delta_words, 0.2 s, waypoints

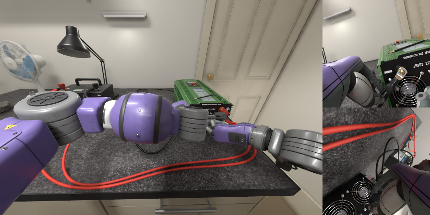R 207 251 339, 4 14 99, -96 28 0, 15, tips 15 32 124, 23 62 125, 5 62 125, -10 43 56. L 101 264 390, 24 84 49, 27 43 -86, 2, tips 16 -32 125, 24 -52 125, 6 -48 124, -10 -43 56. Base. Head 0 29. Camera 352, 0 48 88, 100 0 0

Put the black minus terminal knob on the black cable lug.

R left 15 up 9 away 10 tipaway 8 ccw 3 tipright 4 close 14t501520493i499491497m500489495r500500500 L right 0 close 2t504460481i495516492m498515491r500500500 B500500500
